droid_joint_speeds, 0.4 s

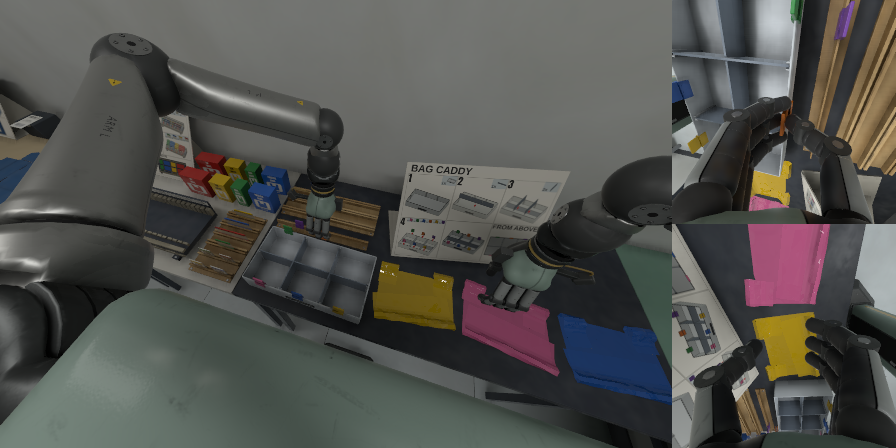R joints 123 54 -126 132 -72 8 -17, 400 -264 933, 0 0 -100, -100 0 0, 50, tips 0 -35 145, 23 33 146, 0 33 146, -23 33 146. L joints 104 31 -119 104 -70 17 -21, 462 170 867, -20 0 -98, 98 -3 -20, 0, tips 0 10 144, 23 -1 145, 0 -7 148, -23 -2 145. Torso joints 706. Base. Head 17 54. Camera 123 21 1423, 55 17 -82, 29 -96 0

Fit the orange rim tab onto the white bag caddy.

[0.00, 0.00, 0.00, 0.00, 0.00, 0.00, 0.00, 0.60, 0.000, 0.000, 0.000, 0.000, 0.000, 0.000, 0.000, 0.000, 0.000, 0.000, 0.000, 0.000, 0.00, 0.01, 0.00, 0.01, 0.00, -0.01, 0.00, 1.00, 0.000, 0.000, 0.000, 0.000, 0.000, 0.000, 0.000, 0.000, 0.000, 0.000, 0.000, 0.000, 0.000, 0.000, 0.000, 0.000, 0.00, 0.00]
